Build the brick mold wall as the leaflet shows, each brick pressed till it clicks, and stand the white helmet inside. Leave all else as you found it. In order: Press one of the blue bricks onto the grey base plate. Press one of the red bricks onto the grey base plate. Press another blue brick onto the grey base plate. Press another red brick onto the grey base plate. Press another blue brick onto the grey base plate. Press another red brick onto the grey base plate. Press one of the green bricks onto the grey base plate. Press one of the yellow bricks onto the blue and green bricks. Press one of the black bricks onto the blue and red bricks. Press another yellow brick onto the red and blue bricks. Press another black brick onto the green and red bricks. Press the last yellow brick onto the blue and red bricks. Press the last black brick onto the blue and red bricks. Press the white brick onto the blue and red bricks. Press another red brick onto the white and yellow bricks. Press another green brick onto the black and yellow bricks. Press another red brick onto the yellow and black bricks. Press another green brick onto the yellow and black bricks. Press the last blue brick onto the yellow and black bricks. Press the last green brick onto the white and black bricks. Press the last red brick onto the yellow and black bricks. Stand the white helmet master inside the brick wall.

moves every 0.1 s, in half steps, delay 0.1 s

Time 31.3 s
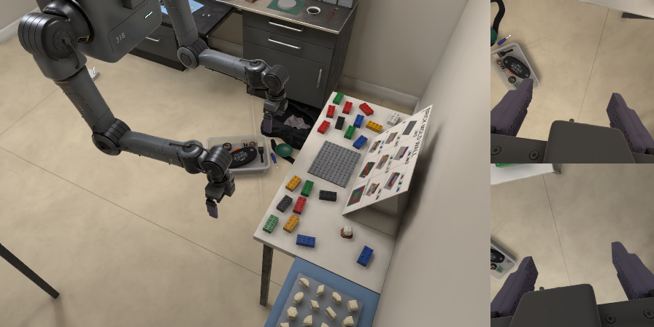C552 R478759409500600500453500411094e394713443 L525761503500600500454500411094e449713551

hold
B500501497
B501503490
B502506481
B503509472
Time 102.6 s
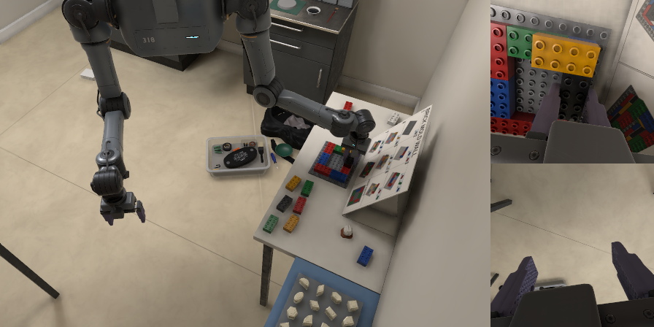C552 R399772402500600500400500492094e383726491 L601790477500600500587500451030e519726508

hold
L496510501
L500502500500500500510
L500500500
hold
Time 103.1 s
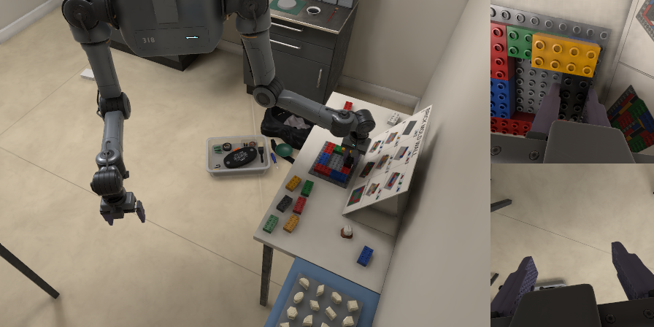C552 R399772402500600500400500492094e383726491 L601790477500600500587500450030e519726508

hold
L500496500
L500478500
L497462496
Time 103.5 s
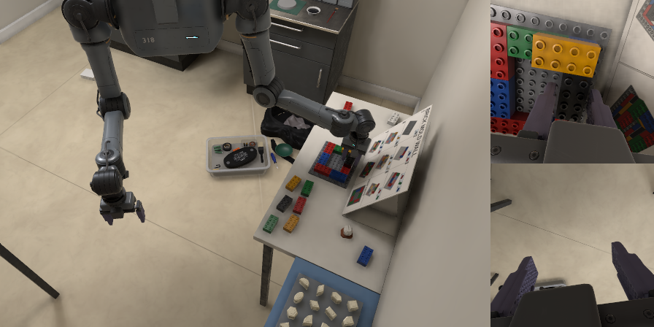C552 R398772402500600500400500492094e383726491 L601790477500600500587500450040e519726508

L484470481
L464486463
L441492441500502500500
L428492427
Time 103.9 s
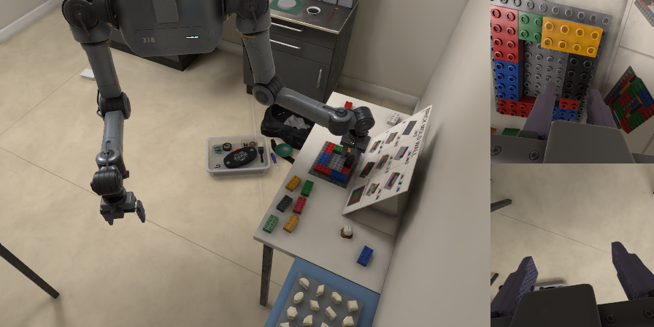C552 R399772402500600500400500492094e383726491 L595783471500600500587500450040e517726512

L420492416500502502500
L417492413500504502500
L416492411
L414496411500502500500
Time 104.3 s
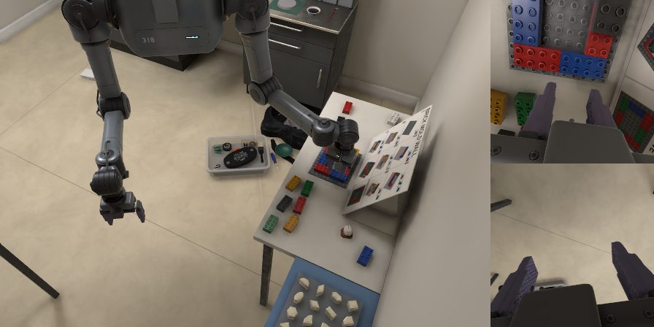C552 R399772402500600500400500492094e383726491 L578781453500600500586500448040e515727512

L414498411498504500500
L414502411
L414504411500502502500
L416506411500504500500
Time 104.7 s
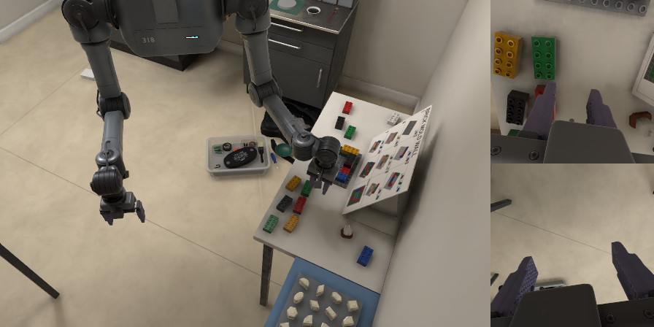C552 R398772402500600500400500492094e382726491 L559781433500600500584500447040e515726505

L422508416
L427508425
L441506441498502502500
L459504457
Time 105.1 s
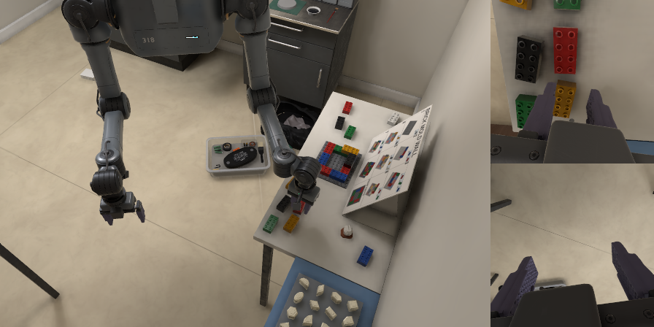C552 R398772402500600500400500492094e382726491 L542783416500600500584500445040e511724494

L477502478500502500500
hold
hold
hold
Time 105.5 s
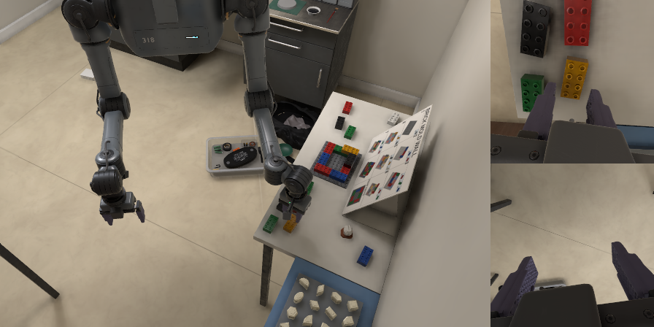C552 R398772402500600500400500492094e382726491 L538783411500600500583500444040e510723492

L502538498
L504570497
L498562498
L500538498500500500460
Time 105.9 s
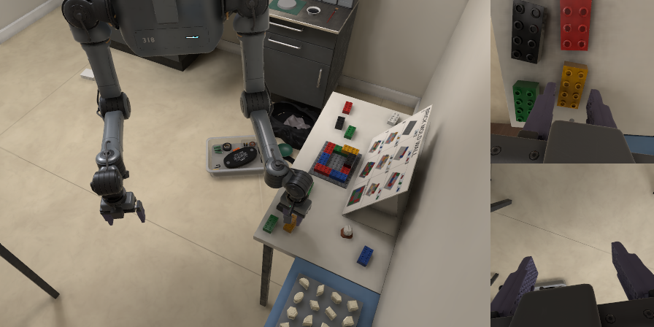C552 R398772402500600500400500492094e382726491 L538793411500600500583501444040e504722488

L500516500
L500504500
hold
hold
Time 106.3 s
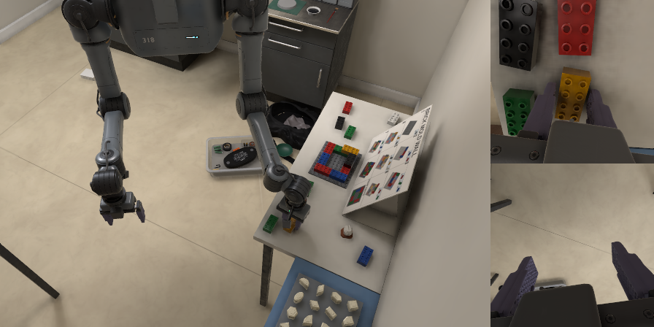C552 R398772402500600500400500492094e383726491 L538796411500600500583500444040e503722487

hold
hold
hold
L500494500
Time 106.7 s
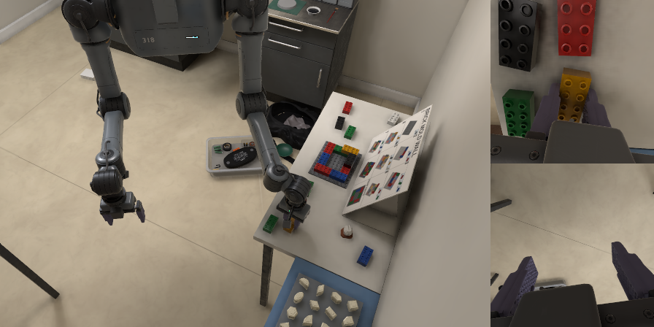C552 R398772402500600500400500492094e383726491 L538796411500600500583500444030e503722487

L500470500
L505448503
L518456517
L536478536
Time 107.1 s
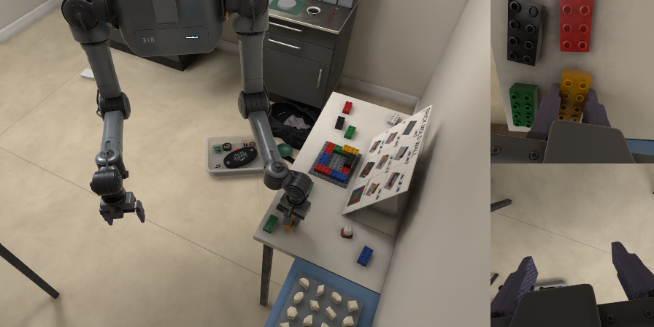C552 R398772402500600500400500492094e383726491 L539789411500600500583500444030e507723491

L556486556500498500500
L573482569500496500500
L584480579
L586482582500498500500
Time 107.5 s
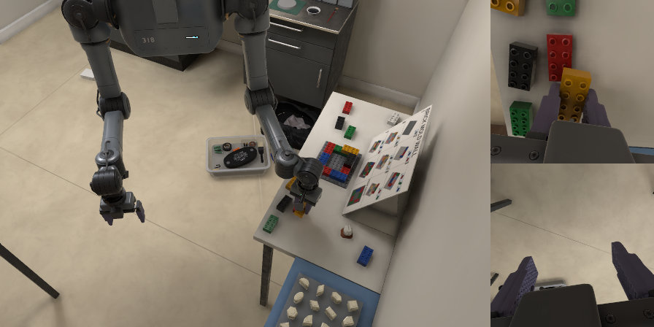C552 R398772402500600500400500492094e383726491 L552784424500600500584500446030e513726501

L586486582500496500500
L586490582502496500500
L588494582502496500500
L588496582
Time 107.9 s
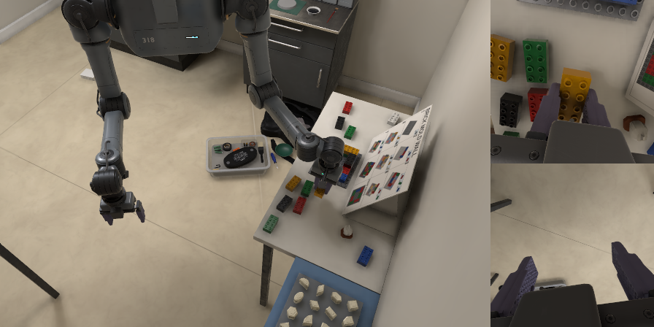C552 R398772402500600500400500492094e383726491 L569782441500600500585500448030e515726508

L582500579500498500500
L574502573500496498500
L558504555
L543504540
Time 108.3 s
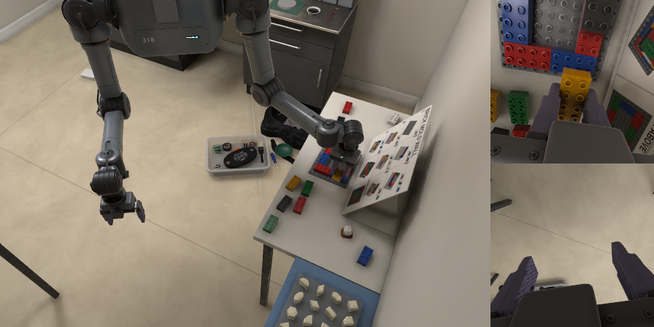C552 R399772402500600500400500492094e383726491 L587782458500600499586500450030e518726510

L522502520
L507500507
hold
hold
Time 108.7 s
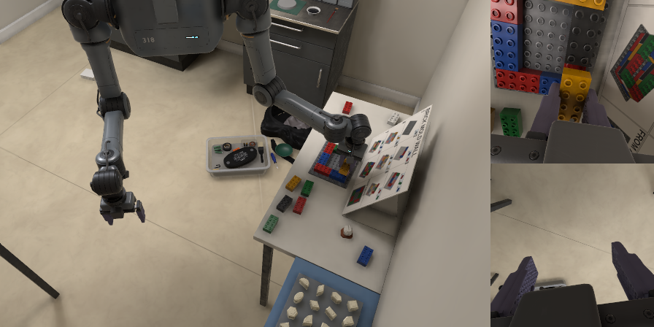C552 R398772402500600500400500492094e383726491 L593782463500600500587500450030e519726510

L500508498
L500518498
L498526500
L500528502
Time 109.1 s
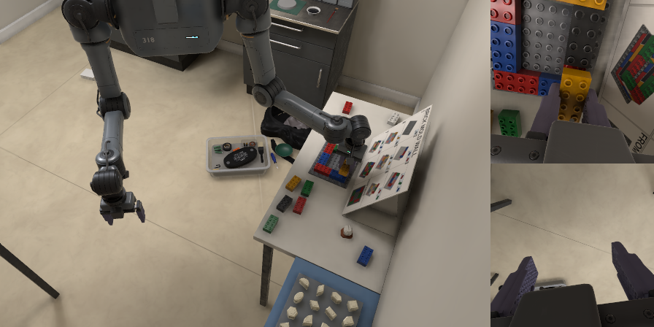C552 R399772402500600500400500492094e383726491 L593785463500600500587500450030e518726508

L500524502
L500516500
L500508500
hold
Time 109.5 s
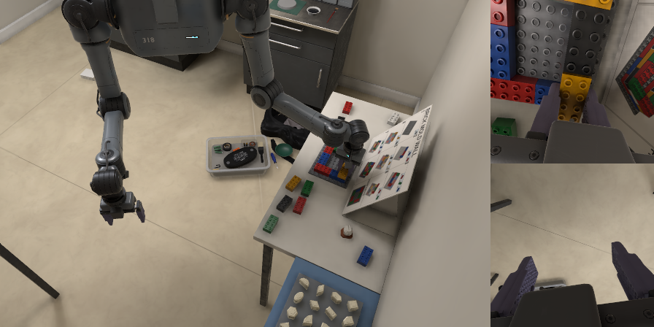C552 R398772402500600500400500492094e383726491 L593789463500600500587500450030e517726506

hold
L496514503
L495524503
L493524504
hold
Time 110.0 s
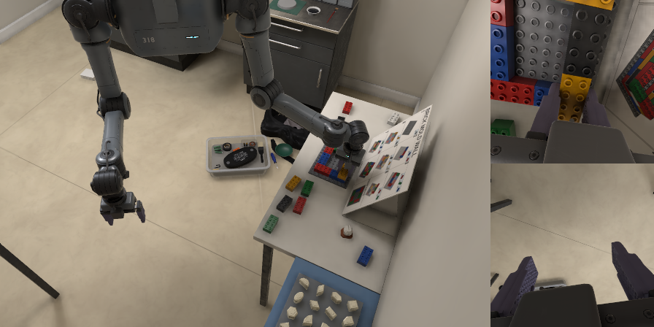C552 R399772402500600500400500492094e383726491 L593790463500600500587499450031e517726506

hold
L496510503
L500502500500500502510
L500500500
hold
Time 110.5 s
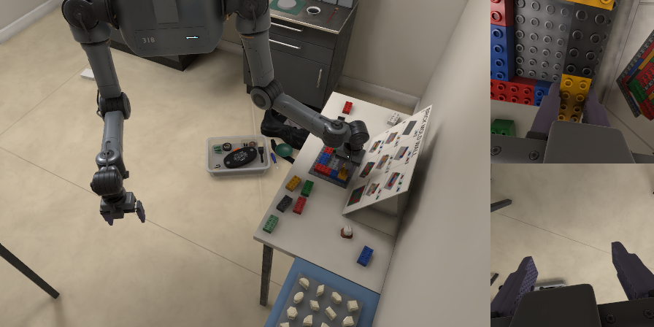C552 R398772402500600500400500492094e383726491 L593790463500600500587500450030e518726505

hold
L500500500500500500500
hold
L500496500
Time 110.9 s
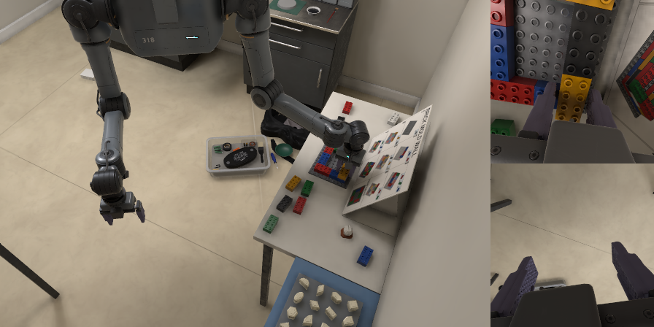C552 R398772402500600500400500492094e383726491 L593790463500600500587500450040e518726505

L500480500
L496464499
L482470490
L461484479500504500500
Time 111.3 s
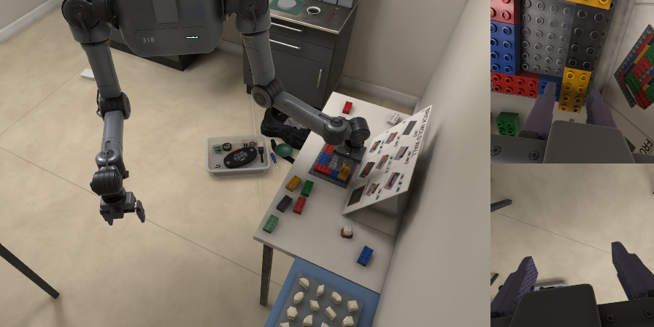C552 R399772402500600500400500492094e383726491 L592785463500600500587500450040e518726508

L436490466500506500500
L420490459500506500500
L409490453500506500500
L406492452500506500500
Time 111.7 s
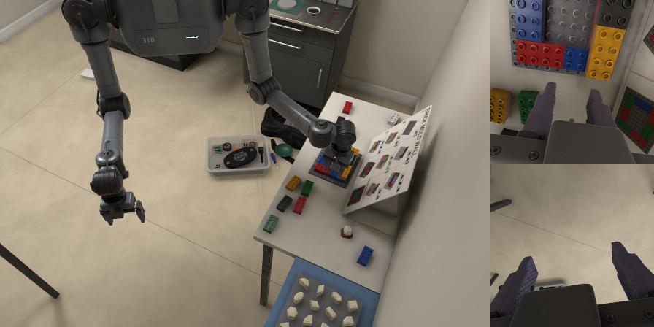C552 R398772402500600500400500492094e383726491 L578782455500600500585500447040e515727513

L404496450500506502500
L404498450500508502500
L406502450500508500500
L406506450500506500500
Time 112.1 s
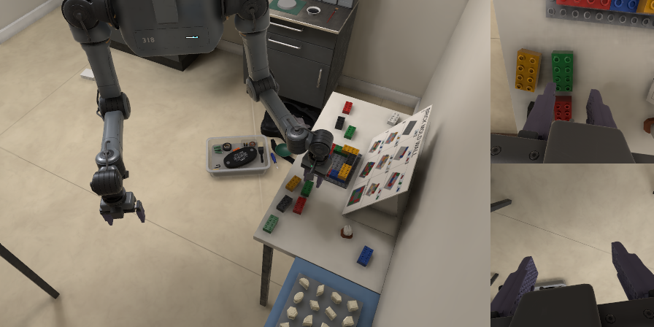C552 R399772402500600500400500492094e383726491 L556781444500600500582500442040e513727517

L411508453498506502500
L420508457498506502500
L436508466500504500500
L454506477500504500500
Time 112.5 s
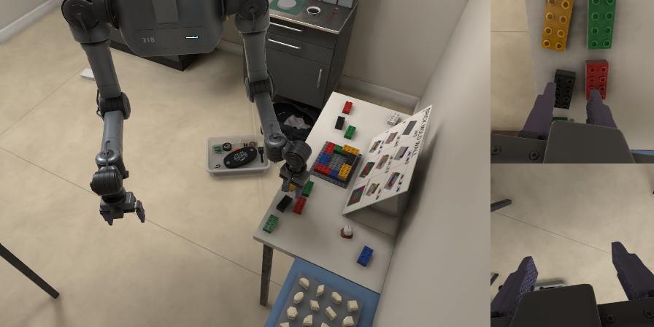C552 R398772402500600500400500492094e382726491 L538783434500600500579500439040e511727515

L477502486
hold
L500500500
hold
L500508500
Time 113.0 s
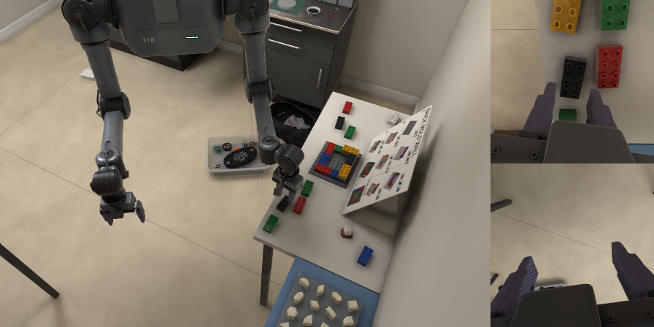C552 R399772402500600500400500492094e383726491 L533783432500600500578500438040e510727514

L502538500500498500500
L502566500500494500500
L498560500e452500485
L498536498500500500460
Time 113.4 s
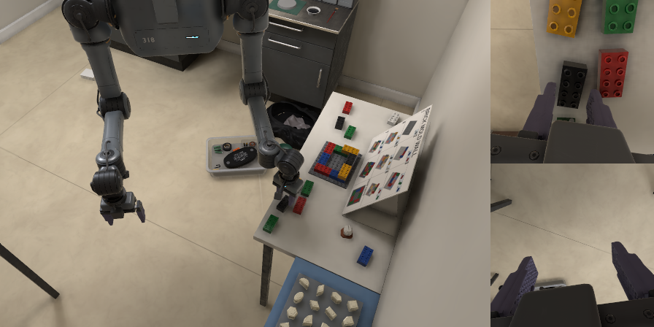C552 R398772402500600500400500492094e383726491 L533793432499600500580501440040e501728510

L502516502
hold
hold
hold
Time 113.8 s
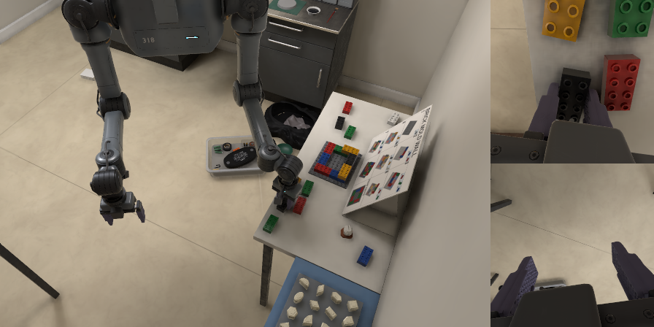C552 R398772402500600500400500492094e383726491 L533796432500600500579500439031e500728510

hold
L500494500
L500470500
L505448503500502500500
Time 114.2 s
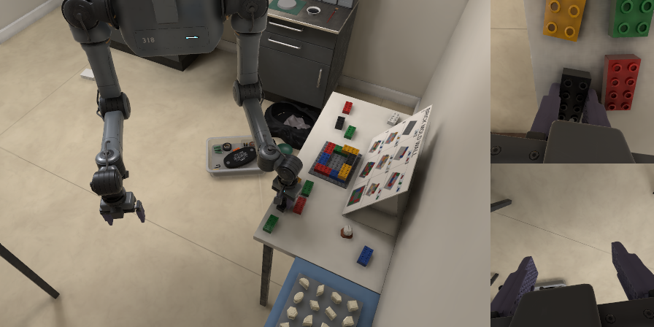C552 R398772402500600500400500492094e383726491 L533795432500600500579500439030e501728511

L518458519500512500500
L532478538500522500500
L549486559500536500500
L562484573500546500500
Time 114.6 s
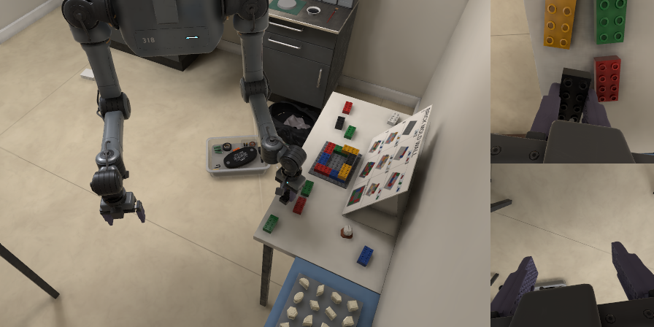C552 R399772402500600500400500492094e383726491 L537787436500600500574500432030e506728516

L572482581500552500500
L575484585502554500500
L575486589502556500500
L577488588500556500500
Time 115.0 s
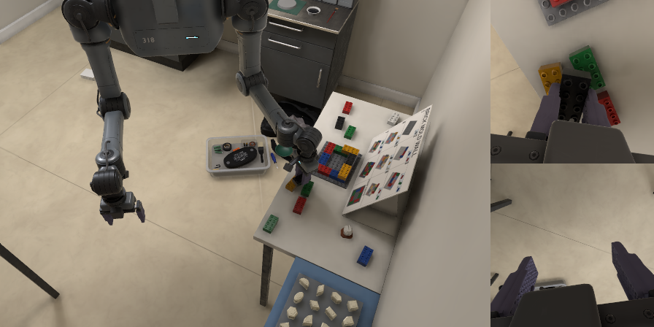C552 R398772402500600500400500492094e383726491 L552783454500600500543500410030e502728526

L577490588500556500500
L577492586502556500500
L577496588502558498500
L575498589500556498500
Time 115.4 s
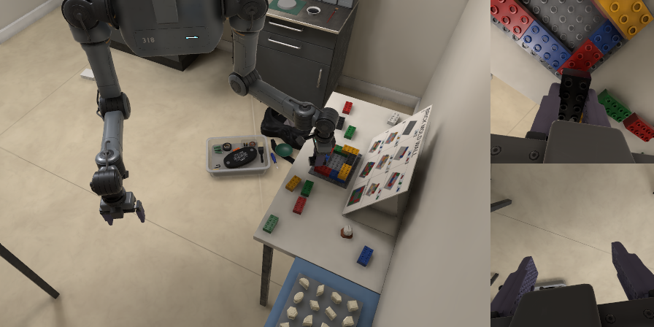C552 R398772402500600500400500492094e383726491 L571781476500600500496500400030e497728525

L570502584500552500500
L566504574502548500500
L553504559502538500500
L537504543500528500500
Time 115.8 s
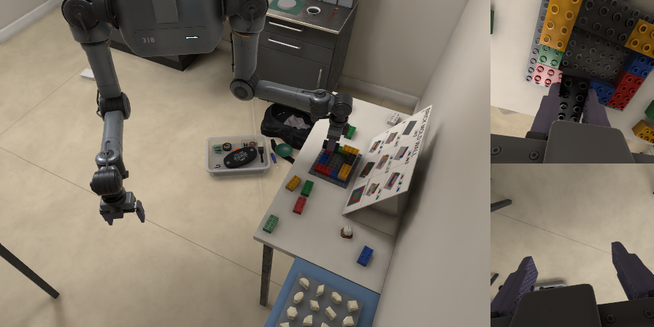C552 R399772402500600500400500492094e383726491 L586782493500600500458500409030e500728519

L519504523500516498500
hold
L500500500
hold
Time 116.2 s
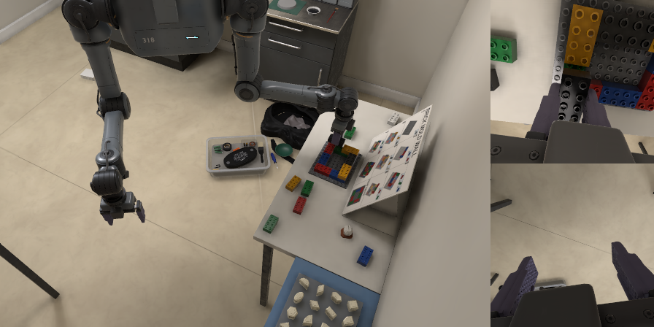C552 R399772402500600500400500492094e383726491 L590782498500600500449500414030e502728519

hold
hold
L500508500
L502518500
L502526500
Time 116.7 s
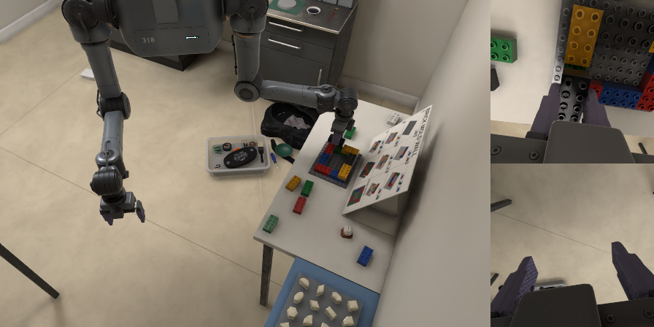C552 R398772402500600500400500492094e383726491 L590783498500600500450500414030e502728519

L502528498
L502524498
L500518500
hold
